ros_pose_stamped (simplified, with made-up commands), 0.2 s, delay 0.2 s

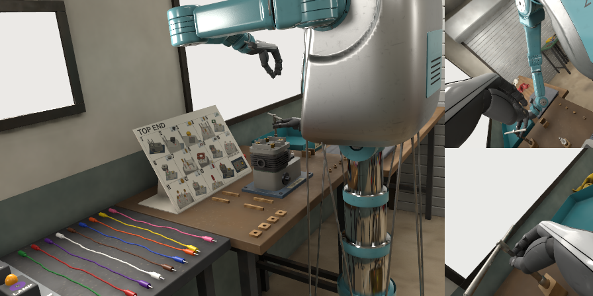R 485 -332 136, 76 64 -1, 64 -76 -1, 4, tips 15 38 124, 20 56 125, 5 57 124. L 334 -95 382, -9 -33 -94, 25 90 -34, 4, tips 15 -37 124, 24 -56 125, 6 -56 125. Base. Camera -350 1058 498, 61 -74 -26, -79 -61 -10
right_pose: {position: {x: 0.4849, y: -0.3317, z: 0.1360}, orientation: {x: -0.669, y: -0.241, z: -0.659, w: 0.244}}
right_gripper: {position: 0.0036}
right_thumb: {thumb_x: 0.0149, thumb_y: 0.0379, thumb_z: 0.1236}
right_index: {index_x: 0.0202, index_y: 0.0561, index_z: 0.1248}
right_middle: {middle_x: 0.0048, middle_y: 0.0569, middle_z: 0.1243}
left_pose: {position: {x: 0.3337, y: -0.0954, z: 0.3817}, orientation: {x: -0.135, y: -0.975, z: 0.173, w: 0.024}}
left_gripper: {position: 0.0039}
left_thumb: {thumb_x: 0.0151, thumb_y: -0.0374, thumb_z: 0.1244}
left_index: {index_x: 0.0238, index_y: -0.0563, index_z: 0.1254}
left_middle: {middle_x: 0.0063, middle_y: -0.0564, middle_z: 0.1253}
base: {forward: 0.0000, left: 0.0000, turn_left: 0.000}

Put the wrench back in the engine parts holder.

right_pose: {position: {x: 0.4845, y: -0.3316, z: 0.1221}, orientation: {x: -0.669, y: -0.241, z: -0.659, w: 0.244}}
right_gripper: {position: 0.0000}
right_thumb: {thumb_x: 0.0170, thumb_y: 0.0526, thumb_z: 0.1178}
right_index: {index_x: 0.0208, index_y: 0.0468, index_z: 0.1212}
right_middle: {middle_x: 0.0043, middle_y: 0.0516, middle_z: 0.1217}
left_pose: {position: {x: 0.3335, y: -0.0953, z: 0.3818}, orientation: {x: -0.135, y: -0.975, z: 0.173, w: 0.024}}
left_thumb: {thumb_x: 0.0149, thumb_y: -0.0374, thumb_z: 0.1245}
left_index: {index_x: 0.0235, index_y: -0.0567, index_z: 0.1254}
left_middle: {middle_x: 0.0063, middle_y: -0.0566, middle_z: 0.1254}
base: {forward: -0.0001, left: 0.0003, turn_left: 0.000}
